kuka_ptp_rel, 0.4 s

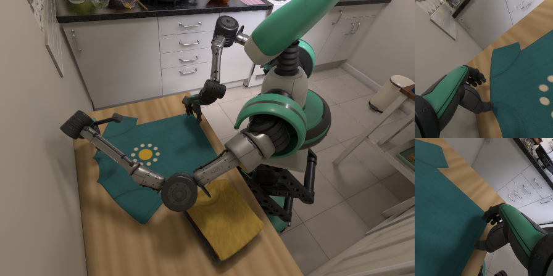R joints 114 6 -98 116 76 -105 143, 373 58 837, -7 6 -100, 82 -56 -9, 55, tips 15 12 124, 21 82 125, 4 82 125, -12 83 122, -27 85 110. L joints 63 50 -28 77 78 -78 -33, 633 343 841, 0 0 -100, -75 66 0, 54, tips 15 -13 125, 21 -81 125, 4 -82 125, -12 -83 122, -28 -85 109. Torso joints 150. Base. Camera 135 672 1485, 17 -63 -76, -92 -38 11

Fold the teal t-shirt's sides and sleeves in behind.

R: PTP_REL {A1 1.90, A2 -1.95, A3 -2.33, A4 -0.35, A5 0.18, A6 0.17, A7 2.29}
R: GRIP(54.5)
R: SET_little({little_x 0.0, little_y 0.3, little_z -0.4})
L: PTP_REL {A1 -0.26, A2 -0.10, A3 -0.05, A4 -0.31, A5 -0.03, A6 0.37, A7 -0.35}
L: GRIP(55.0)
